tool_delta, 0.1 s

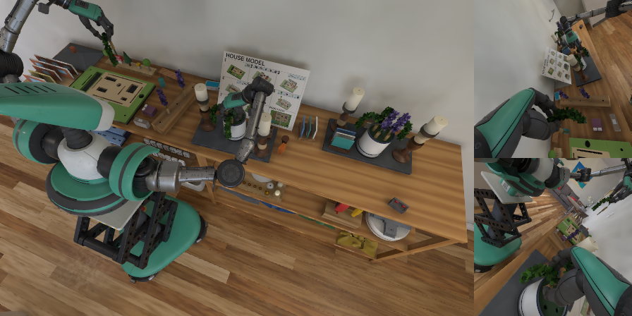R -44 810 657, -8 100 5, -98 -8 19, 39, tips 15 22 125, 23 77 126, 6 74 125, -10 40 66, -21 39 60. L -544 583 888, 0 100 5, -100 1 -9, 15, tips 16 -38 124, 22 -69 127, 3 -68 126, -10 -40 66, -22 -39 59. Base. Camera 1815, -2 87 49, 100 2 0

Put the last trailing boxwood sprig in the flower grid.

R499501492500500500498t501501500i500500500m500499500r500500499l499500499 L500500500500500500485t500494498i500504499m500503499r500500500l500500500 B500500500
